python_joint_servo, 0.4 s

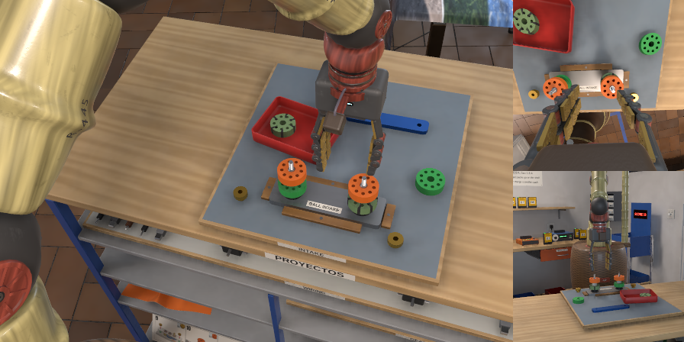R joints 12 12 33 92 1 44 -19, 573 -108 152, 0 1 -100, 11 -99 -1, 65. Torso joints 259. Camera 9 -295 868, 53 34 -78, 43 -90 -9
arm.servo_j([0.202, 0.205, 0.568, 1.601, 0.013, 0.761, -0.324])
arm.gripper.move(0.065)
torso.move(0.259)

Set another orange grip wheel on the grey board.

arm.servo_j([0.251, 0.272, 0.596, 1.571, 0.003, 0.693, -0.366])
